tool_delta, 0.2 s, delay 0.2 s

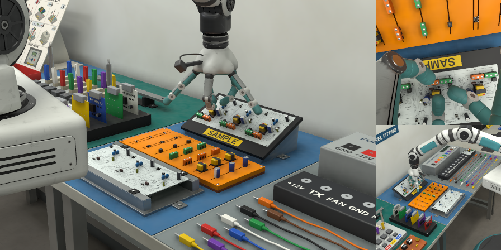R 71 400 1270, 3 100 3, 36 -4 93, 24, tips 0 -20 133, 113 -36 129, 12 16 132, -12 16 132, -113 -36 129. Base. Camera 488, 0 33 94, 100 -1 0

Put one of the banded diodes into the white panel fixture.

R597499512498499513501t500500500i500500500m500500500r500500500l500500500
